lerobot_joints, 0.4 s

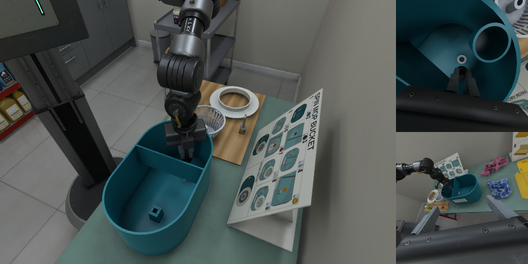R joints 74 65 -43 144 -62 0 -44, 442 -199 460, 47 69 -55, 66 -69 -30, 110. L joints 88 27 -112 83 -67 1 122, 566 246 139, 0 0 -100, 41 91 0, 14. Torso joints 915. Base. Camera 931 16 705, -54 41 -74, 60 80 0
{"right_j1.pos": 73.6, "right_j2.pos": 65.3, "right_j3.pos": -42.7, "right_j4.pos": 143.8, "right_j5.pos": -62.3, "right_j6.pos": 0.1, "right_j7.pos": -43.6, "right_grip.pos": 100, "left_j1.pos": 87.7, "left_j2.pos": 26.9, "left_j3.pos": -111.8, "left_j4.pos": 82.7, "left_j5.pos": -67.1, "left_j6.pos": 0.8, "left_j7.pos": 122.2, "left_grip.pos": 13, "t1.pos": 915.4, "forward.pos": 0.0, "left.pos": 0.0, "turn_left.pos": 0.0}

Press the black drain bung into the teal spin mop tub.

{"right_j1.pos": 73.6, "right_j2.pos": 65.3, "right_j3.pos": -42.7, "right_j4.pos": 143.7, "right_j5.pos": -62.2, "right_j6.pos": 0.1, "right_j7.pos": -43.7, "right_grip.pos": 100, "left_j1.pos": 86.5, "left_j2.pos": 26.6, "left_j3.pos": -111.6, "left_j4.pos": 81.7, "left_j5.pos": -66.7, "left_j6.pos": 0.3, "left_j7.pos": 123.6, "left_grip.pos": 0, "t1.pos": 915.5, "forward.pos": 0.0, "left.pos": 0.0, "turn_left.pos": 0.0}
